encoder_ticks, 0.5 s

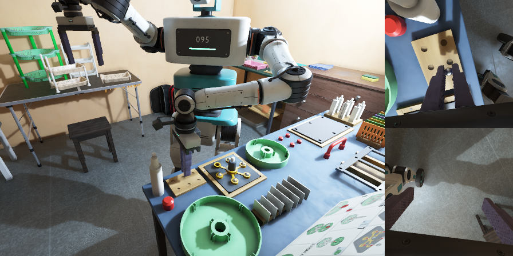R joints 113 -5 67 121 57 98 57, 183 -487 341, 0 0 -100, 0 -100 0, 128. L joints 77 12 -95 91 -104 82 25, 423 -3 42, 1 -1 -100, -82 -57 -1, 14. Torso joints 394. Base. Camera 927 127 517, -85 -18 -50, -21 98 0
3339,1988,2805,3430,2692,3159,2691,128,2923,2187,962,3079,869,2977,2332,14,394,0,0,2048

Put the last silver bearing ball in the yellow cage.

3338,1988,2805,3430,2692,3159,2692,128,2935,2387,925,3351,845,2969,2203,8,394,0,0,2048
